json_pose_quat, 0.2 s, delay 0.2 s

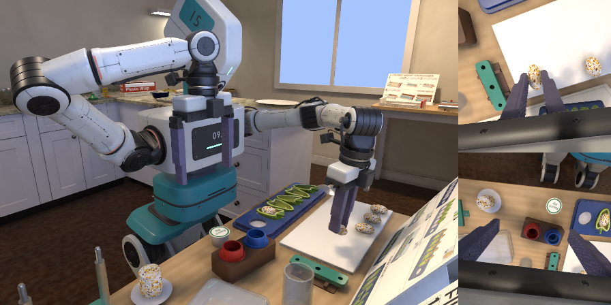R 310 -208 231, 0 0 -100, 0 100 0, 128. L 534 13 82, -11 2 -99, 14 99 0, 24. Base. Camera 777 -646 466, -64 71 -29, 74 67 -1
{"right": {"position": [0.310, -0.208, 0.231], "rotation": [0.000, 0.000, 1.000, 0.001], "gripper": 0.128}, "left": {"position": [0.534, 0.013, 0.082], "rotation": [0.057, -0.070, -0.996, -0.005], "gripper": 0.024}, "base": [0.000, 0.000, 0.000]}

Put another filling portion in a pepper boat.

{"left": {"position": [0.453, 0.048, 0.086], "rotation": [0.059, -0.039, -0.998, -0.002], "gripper": 0.022}}
